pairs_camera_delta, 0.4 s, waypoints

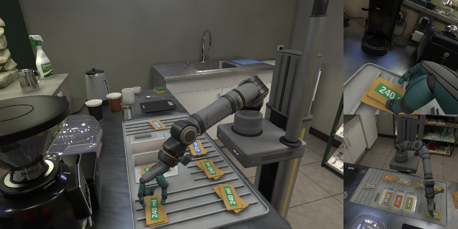R -52 249 604, 9 100 0, -99 9 -9, 25, tips 13 14 104, 13 65 105, 5 36 62. Base. Camera 509, -3 -92 -40

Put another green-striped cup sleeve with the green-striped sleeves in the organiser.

position x=+1 y=+12 z=+6 rotation rx=-0.1 ry=+0.0 rz=+0.2 grip=+1 thumb thumb_x=+0 thumb_y=+0 thumb_z=+0 index index_x=+0 index_y=+0 index_z=+0 middle middle_x=+0 middle_y=+0 middle_z=+0 | base forward=+0 left=+0 turn_left=+0.0
